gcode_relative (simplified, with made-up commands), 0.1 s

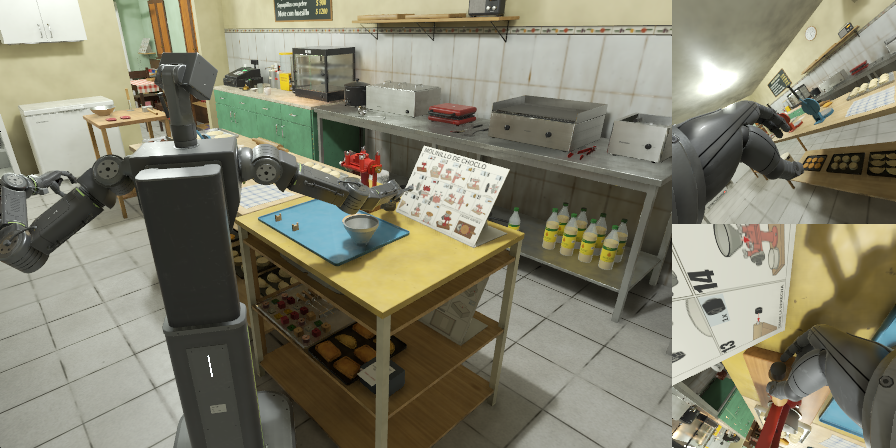R 507 -711 64, 99 -16 0, 1 1 -100, 20, tips 13 16 105, 13 62 105, 5 36 62, -8 34 55, -18 33 50. L 379 472 255, 56 -35 -75, -73 21 -64, 45, tips 12 -10 105, 20 -68 105, 5 -68 105, -9 -34 56, -18 -32 50. Base. Camera -1202 -231 765, 90 -13 -42, -15 -99 -3

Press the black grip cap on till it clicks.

T1 G91 G1 X0.0 Y0.0 Z0.0 A0.0 B0.0 C0.0 S19.5
T2 G91 G1 X0.0 Y0.0 Z0.0 A0.0 B0.0 C0.0 S44.9
